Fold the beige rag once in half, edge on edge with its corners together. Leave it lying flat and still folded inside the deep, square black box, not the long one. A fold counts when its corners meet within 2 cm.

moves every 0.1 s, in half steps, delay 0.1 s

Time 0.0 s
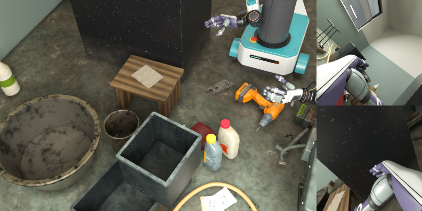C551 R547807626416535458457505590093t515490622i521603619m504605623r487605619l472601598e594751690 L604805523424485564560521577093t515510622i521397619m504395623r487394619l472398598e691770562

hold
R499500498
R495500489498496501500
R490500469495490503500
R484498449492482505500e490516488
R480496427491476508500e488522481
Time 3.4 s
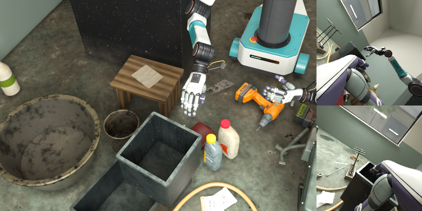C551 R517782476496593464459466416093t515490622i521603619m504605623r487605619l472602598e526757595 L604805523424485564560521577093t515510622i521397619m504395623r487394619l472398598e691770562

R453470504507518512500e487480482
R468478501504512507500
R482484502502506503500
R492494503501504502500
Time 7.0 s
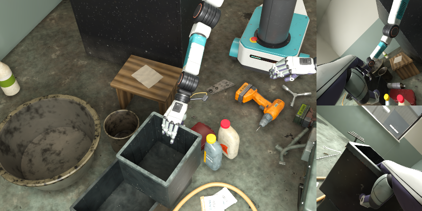C551 R496809464486594470458467416053t516516622i521604619m504563623r488566620l472582606e534746573 L599762494450586510585551485058t515489622i521416623m504416623r488415620l472414605e708738531

Rt499503500m500495500r500494500
Rt499503500m500495500r500494500l500497501
Rt500503500m500495500r500494500l500495501 L501498502
Rt500505500m500495500r500494500l500495501
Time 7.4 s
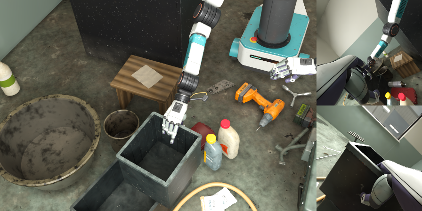C551 R496810464486594470458467415046t515519622i521604619m504556623r488558620l472578607e534746573 L599762493451587509585550485058t515489622i521416623m504416623r488415620l472414605e707737530

Rt500505500m500495500r500495500l500495500
Rt500505500l500495500
Rt500505500l500495500
Rt500505500l500493500
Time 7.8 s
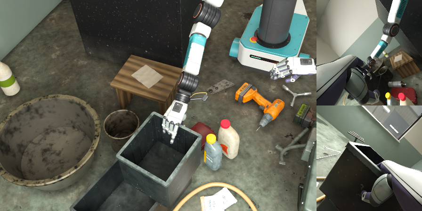C551 R496809464486594470458467415038t515525622i521604619m504551623r488552620l472571608e534746573 L599762493451587509585550485058t515489622i521416623m504416623r488415620l472414605e708737530

Rt500505500l500494500
Rt500504499i500498501m500499500r499509500l500505500
Rt501516494i500491502m500495497r500520500
Rt503530486i499483504m501491495
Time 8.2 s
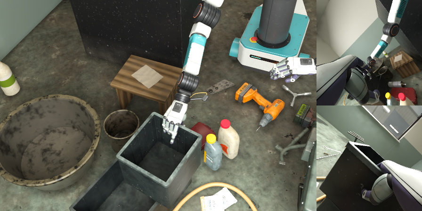C551 R496810464486594470458467415033t516529622i521602619m504550623r487557620l472570608e534746573 L599762493451587509585550485058t515489622i521416623m504416623r488415620l472414605e708737530

Rt505539477i499477503m501488493
Rt505534480m501486492
Rt504536480i500486501m501480490r500499500l501494500
Rt504536480i500494501m502479489r500495500l501493500
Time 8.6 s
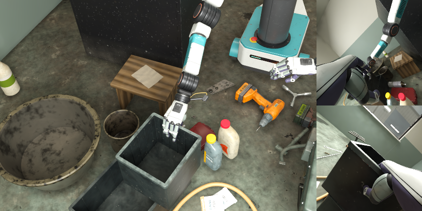C551 R496810464486595471458468415013t517538619i520580623m504551623r488572620l472574608e534746573 L599762493451587509585550485058t515489622i521416623m504416623r488415620l472414605e708737530

Rt505537479m503478488r500492500l501494500
Rt505538478m503478487l500496500
R503492501t505537477i500495500m503478486l499497500
R506486506493500504500
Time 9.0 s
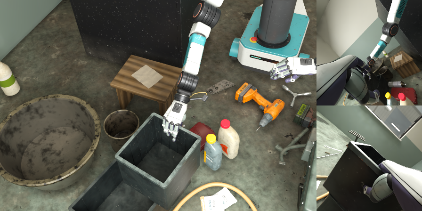C551 R496810464487595473458470415012t516538621i520579624m503551625r488564620l473567608e534745572 L599762493451587509585550485058t515489622i521416623m504416623r488415620l472414605e708737530

R510474508490500506500m503476485l500498500
R512462511487500506500
R512454511488500507500
R511456510488500507500t504539475m503479486e488524538
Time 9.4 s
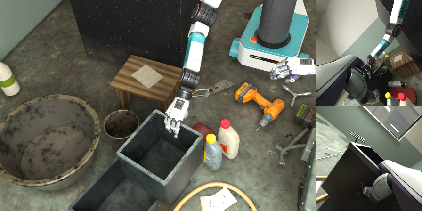C551 R498807467486595471458468415013t517536622i520579624m504549624r488564620l472565608e532750579 L599762493451587509585550485058t515489622i521416623m504416623r488415620l472414605e708737530

R509458506e493516526
R506470501490500506500t503542474m502482488l499500500e501512516
Re503510508
R500490500
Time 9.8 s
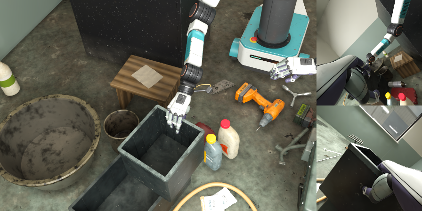C551 R500802468485594470458467416015t517534622i520580624m504548623r488564620l472565608e530752583 L599762493451587509585550485058t515489622i521416623m504416623r488415620l472414605e708737530

hold
hold
hold
R513480509488498510500t502542474l501500500 L493496497496504500500
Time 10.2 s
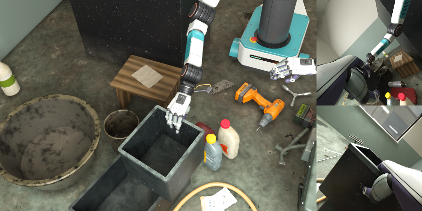C551 R500802468486594470458467416015t517534622i520580624m504548623r488564620l471565608e530752583 L599762493451587509585550485058t515489622i521416623m504416623r488415620l472414605e708737530

R527468521484498512500 L486494492492506498500
R541458531481498514500 L481490488489508497500
R552452538477496517500 L479490485486510497500
R564452545474494519500 L476490484485510498500
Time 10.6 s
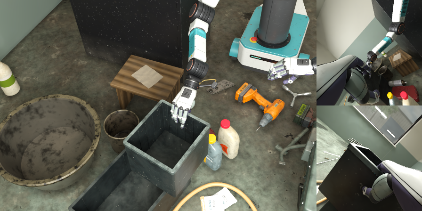C551 R506797472481592464461460417015t517534622i520580624m504548623r488564620l472566608e530757590 L596761491452588506585548477058t515489622i521416623m504416623r488415620l472414605e704738527

R572454551474494519500 L475490483485510498500
R579464554476492518500e539550577 L475490483485510498500
R582474555478492514500e543544572 L476490484485512498500
R583484554480492513500e551540570 L476490484485512498500
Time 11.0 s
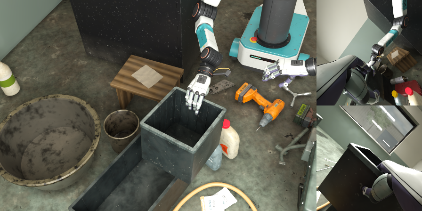C551 R521791483476585453469447421015t517534622i520580624m504547623r488564620l472566608e535767606 L590760487454589500583543465058t515489622i521416623m504416623r488415620l472414605e697738523

R583488554480492513500e558538570 L475488483485510498500
R583494554477490512500e565536570 L475490483486510497500
R583498554477490512500e572532570 L476490484486510497500
R582502552479492511500t501544473i501495500m502484489e580528568 L476490484485510498500
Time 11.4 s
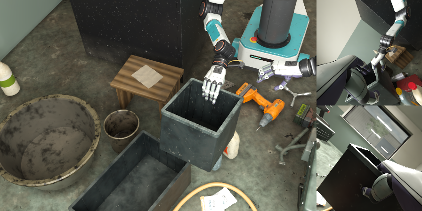C551 R539792495475579444476439424016t517532623i520580624m504547623r488564620l472566608e544774620 L585758482456590495581537454058t515489622i521416623m504416623r488415620l472414605e689736518

R580502552479492511500e584522566 L478490483485510498500
R569504546479492511500e568514559 L475490483485510498500
R558502539480494510500e544506548 L476488484486510497500
R544498529484496508500e530502533 L480490487489510497500
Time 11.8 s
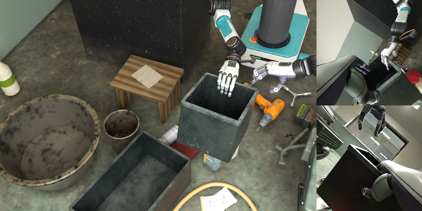C551 R555795505476574437483433428017t517531623i521580624m504546622r488564620l472566608e556778633 L579756478457589488577530444058t515489622i521416623m504416623r488415620l472414605e682735515

R532492520484496508500e532502525 L485492491490506499500
R515488509m502486491e531504516 L492496495
Re526504507
hold
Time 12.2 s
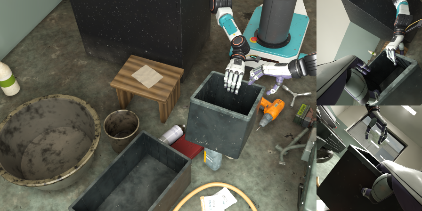C551 R561797508476572434486431429018t517530623i521580624m504546622r488564620l472566608e558778638 L576756476457589485576526440058t515489622i521416623m504416623r488415620l472414605e677733513

R498484501486502509500
R498484501484502508500
L501496502500502500500
hold
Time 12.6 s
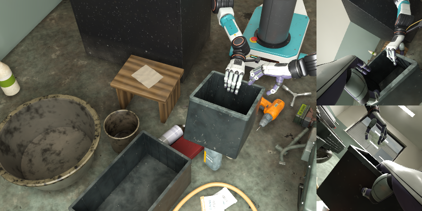C551 R561797508475570433486429431018t517530623i521580624m504546622r488564620l472565608e560778638 L577756476457589485576526440058t515489622i521416623m504416623r488415620l472414605e677733513

R498484501488500507500
hold
R500484500487500506500
hold
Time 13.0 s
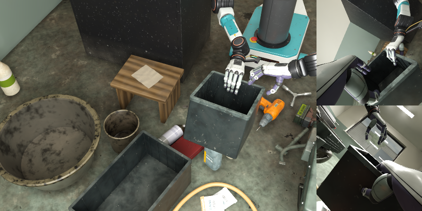C551 R560797508475569433487429431018t517530623i521580624m504546622r488564620l472565608e561778638 L576755476457589485575526439058t515489622i521416623m504416623r488415620l472414605e677733513

R498482501487502506500t501546472m502487492
Re497498499
R498482501487500506500e492498498
R498484501487500506500e504500500
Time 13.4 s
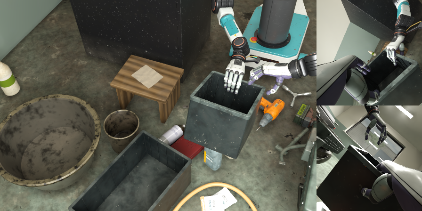C551 R561797508475569432487428432018t516530623i521580624m504546622r488564620l472566608e560778638 L576755476457589485575526439058t515489622i521416623m504416623r488415620l472414605e677733513

Re513502501
Re513502501
Re510502501
Re510502501
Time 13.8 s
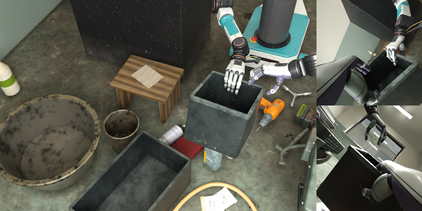C551 R561797508475568431487427432018t516530623i521580624m504546622r488564620l472565608e559778638 L576756476457589485575526439058t515489622i521416623m504416623r488415620l472414605e677733513

Re512502500 L501494502
Re512500500
Rt501547471m502488493e512500500
Re512500500 L501496502
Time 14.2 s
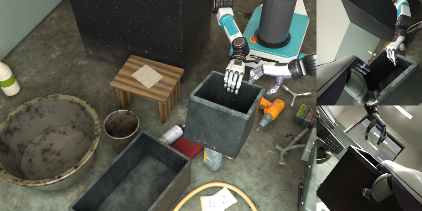C551 R561797508475568431487427432018t516530623i521580624m504546622r488564620l472565608e559778638 L576755476457589485575526439058t515489622i521416623m504416623r488415620l472414605e677733512

Re513500501
Re513500501
hold
hold
L494524494t500497500i500502500m500504500r500503500l500503501
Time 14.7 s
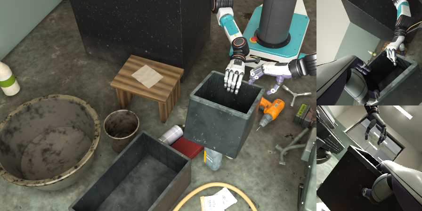C551 R561797508475568431487427432018t516530623i521580624m504546622r488564620l472565608e559778638 L577755476457589485575526439058t515489622i521416623m504416623r488415620l472414605e677733513

L490550488503502501500t500495500i500503500m500505500r500505500l500505501
L487568482i500503500m500505500
L483568480503502501500i500503500m500505500r500505500l500503501
L482572478502502499500i500503500m500505500r500505500l500501500
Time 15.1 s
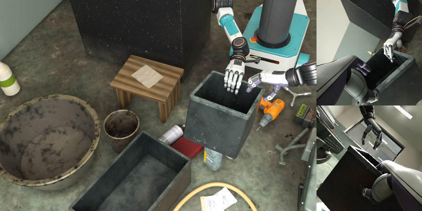C551 R561797508475568431487427432018t516530623i521580624m504546622r488564620l472565608e559778638 L575765473457589487574527439050t515485622i521419623m504421623r488419620l472419606e672736513

L483572480502502499500t500499500i500503500m500505500r500505500l500501500
L487562482502502499500t500498500i500503500m500505500r500506500l500504501
L488552484500502500500t499497500i500504500m500505500r500506500
L490538488500502500500t499497500i500505500m500505500r500506500l501503501
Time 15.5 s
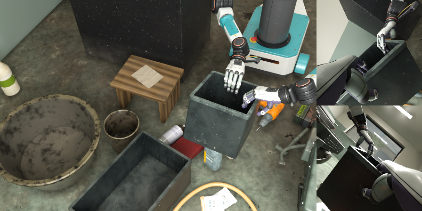C551 R561797508475568431487427432018t516530623i521580624m504546622r488564620l472565608e559778638 L571781469457590490573528438044t516483622i521422623m504427623r488426620l472421607e662738514

Rm502489494 L495526492t500496500i500507500m500505500r500506500l501505500
L498510497t500495500i500507500m500505500r500506500l500505500
Lt500495500i500507500m500505500r500506500l500505500
Lt500495500i500507500m500505500r500506500l500506500
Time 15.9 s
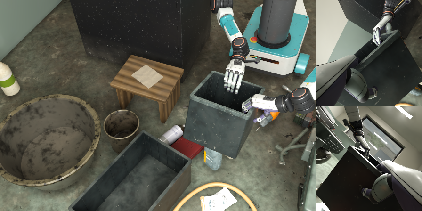C551 R561797508475568431487427432018t516530623i521580624m504546622r488564620l472565608e559778638 L569787467457590491573529438032t515479622i521430623m504433623r488433620l473427608e655738514

Lt500495500i500507499m500505500r500506500l500507500
L501498502t500495500i500507499m500505500r500506500l500506500
Lt500495500m500505500r500506500l500505500
Lt500495500m500505500r500506500l500504500
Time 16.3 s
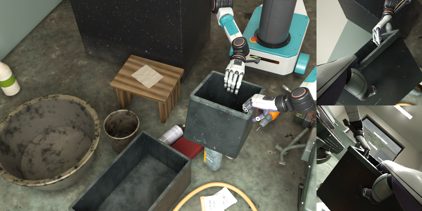C551 R561797508475568431487427432018t516530623i521580624m504546622r488564620l472565608e559778638 L569787467457590491573528438019t515473622i521439622m504440623r488441620l472435608e655738515

Lt500499500i500497501m500505500r500505500l500503500
Lm500505500l500503500
Lt501489497i500505499m500502499l500505500
Lt503473489i499517495m500505496l500506499
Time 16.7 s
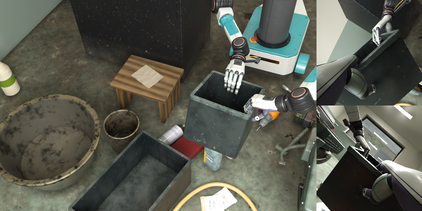C551 R561797508475568431487427432018t516530623i521580624m504546622r488564620l472565608e559778638 L569787467457590491573528438014t515471622i521438623m504446623r488448620l472439608e655738515

Lt505460478i499525491m501509494l501503500
Lt506458475m501509495
Rt503547470i500496500l499500500 Lt507458474i500517492m500509496
Lt507459475r500503500l500502500
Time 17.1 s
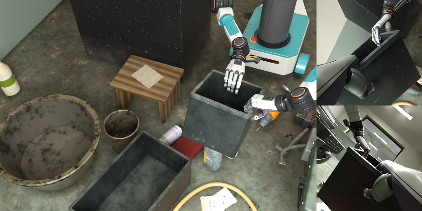C551 R561796508474568431488427433017t514531623i521579624m503547623r488564620l472566608e559778638 L569788467458590490573527438001t515466621i519448620m505450620r488448620l473444607e656738515

Ll500503499
Lm503510495
hold
Rt505547470i499497500 Ll499497501
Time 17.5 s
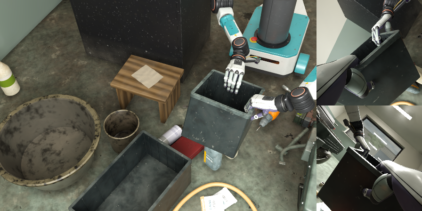C551 R561796508474568431488427433017t513531623i521579624m503547623r488564620l471566608e560778638 L569788467458590490574527438001t515465621i520448620m502450621r487450620l473446607e656738514

L500492504m503511494l499495501
Ll499498500
Ll500503499
hold
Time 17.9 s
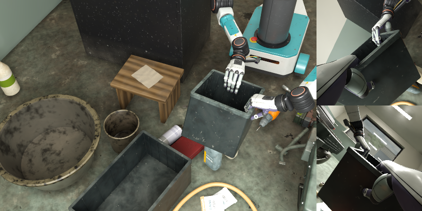C551 R561796508474568431488427433017t513531623i520579623m503547623r488564620l471566608e560778638 L569787467458590489573527438001t515465621i520448620m504450621r487450620l472443607e656738514

Lr500503498l500499500
R499492498502500499500t501527489i500498500m501494497
Rt500499500i500501500m500499500
Ri500501500m500501500r500501500l500501500 Li500516493r501505498
Lm501511493l501498500
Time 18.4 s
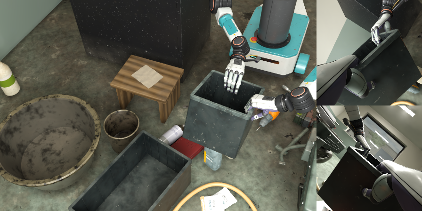C551 R560796508475570433487429431019t514529623i520579623m503547623r488564620l471566608e558778638 L569788467459590489574526438001t516465621i520448620m505451621r487451619l472443607e656738514

Rt500504499i500502500m500502500r500502500l500502500
Ri500502500m500502500r500502500l500502500 Lr501502499l501498500
R498502501t499503498i500506500m500505500r500505500l500505500
Rt500499497i500511499m500512501r500508500l501505500
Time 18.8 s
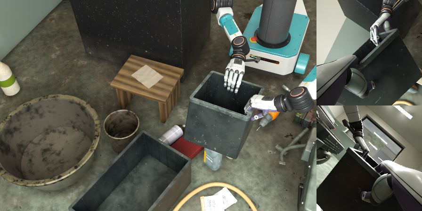C551 R561795508475568431487427432028t514522624i520581623m503548623r488566620l471568608e559778638 L569788467460591490575526438001t516466622i519448620m503451621r487452619l473441607e656738514

Rt500497497i501514498m500521502r500510500l501507499 Lt504459475r501503498l500498500
Rt500495497i501515497m501518500r500510500l501510499
Rt499493498i501512497m501516499r500510500l500512498
R499502503t499490499m501518499r500510500l500512497
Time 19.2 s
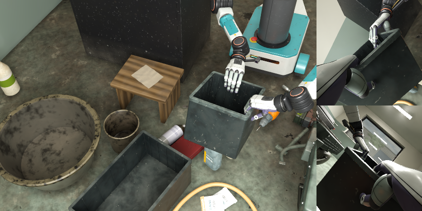C551 R560795508475568431487427433051t516516621i521596621m503568624r488576620l472577607e559778638 L569789467461591489575525438001t516466622i519448620m503451621r488451619l473439607e656738514

Rt499488500m500518500r500511500l500510497
Rt499489500 Lt504458474i501514494m503512493
Rt500496501i500501500
Rt500502501m500502499
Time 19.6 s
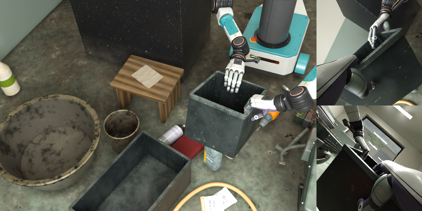C551 R560795508474568431487427432078t515502621i521603619m504588623r488589620l472590604e559778638 L569788467460591489574525437001t515466622i519449620m503451621r488450619l473437607e656738514

Rt500504501
hold
hold
hold
R502490503502502499500
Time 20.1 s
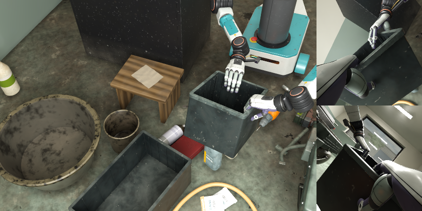C551 R560796508474568432487427432077t515504622i521603619m504590623r488590620l472591604e559778638 L569788467460591489574525437001t515466622i518449620m504451621r488450619l473437607e655738514

R504476510506506499500
R508454516512510500500
R514436522518512498500 Lt504458474i502513494m502513491l499502500
R520420528517510497500i500499500e491500486
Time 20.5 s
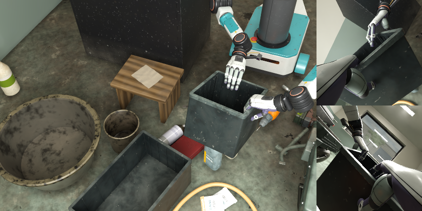C551 R561791510472572436484431430077t515504622i521603619m504590623r488590620l472591604e558778638 L569788467460591489574525437001t515466622i518449620m504451621r488450619l473437607e655738514

R525406532509504499500i500498500e495500489
R516400537502504499500i500498501e501500494
R500402542498510497500i500498501e509500499
R478422547499518494500i500498501e517502504
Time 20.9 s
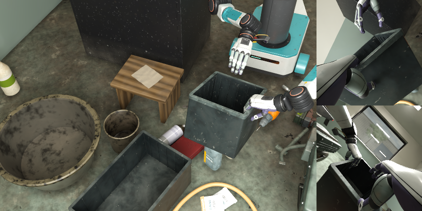C551 R565772517470577443479437425076t515505622i521602619m504590623r488590620l472591604e557778636 L569788467460591489574525437001t515467622i518450619m504451621r488450619l472437607e655738514

R456452546502528492500i500497501e526504507
R440480544504534491500i500497501e512502504
R436496540505536490500i500497501e490498499
R434508534505536490500e493498500 L501486502
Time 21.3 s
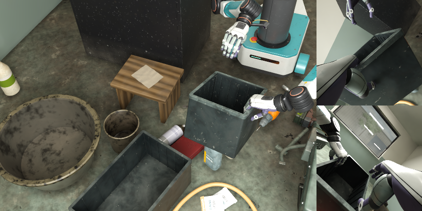C551 R556761527465579450462439430075t515505622i521598621m504590623r488590620l472591604e560778637 L569788467460591489574525437001t515467622i518450619m504451621r488450619l472437607e655738514

R434516530505536490500i500498500e507500500 L504482502504500510500t503458474r500504498l501502500
R432524531507536489500i500498500e514502500 L507480503502498511500
R434528530507534489500i500497500e491500496 L511478503500496512500
R434530530507534489500i500497501e478498495 L511474503500496512500
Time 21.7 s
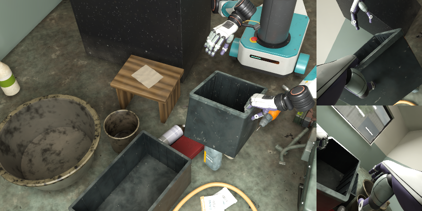C551 R541765534461585464439447441073t515505622i521595621m504590623r488590620l472591604e560778638 L570787467459591488574525437001t515467622i518450619m504451621r487450619l472436608e657738514

R433530528505536490500e489500493 L510472501500498512500r501503499
R434534530505536490500i500498501e503502493 L511466503500498512500
R434538530505536490500i500497500e509502492 L513468501500496512500
R434538530505536490500i500498500e501500490 L510472501500498512500
